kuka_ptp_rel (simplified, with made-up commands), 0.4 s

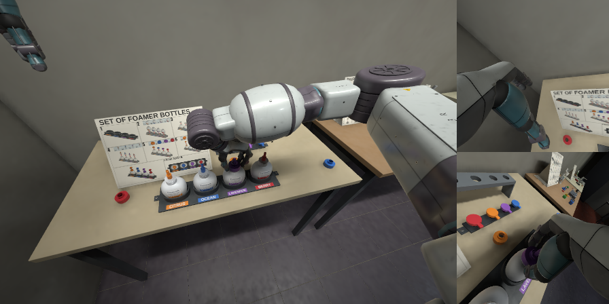R joints 118 36 -102 121 72 -115 157, 603 -143 126, 0 0 -100, 27 -96 0, 44, tips 21 27 153, 34 91 154, 9 91 155. L joints -4 131 52 107 91 -83 79, 699 300 502, -2 0 -100, -85 -52 1, 119, tips 21 14 152, 30 -130 154, 6 -130 154. Torso joints 442. Base. Head -14 44. Camera 214 -20 581, 70 -18 -69, -25 -97 0

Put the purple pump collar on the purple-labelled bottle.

R: PTP_REL {A1 1.69, A2 3.10, A3 -2.92, A4 4.82, A5 -9.00, A6 6.23, A7 -14.52}
R: GRIP(57.2)
R: SET_thumb({thumb_x 0.0, thumb_y -11.3, thumb_z 0.2})
R: SET_index({index_x 0.2, index_y 8.9, index_z 0.2})
R: SET_middle({middle_x 0.0, middle_y 8.0, middle_z 0.2})
L: PTP_REL {A1 -0.28, A2 0.01, A3 -0.15, A4 0.19, A5 -0.13, A6 0.18, A7 0.22}
SET_torso({t1 2.5})
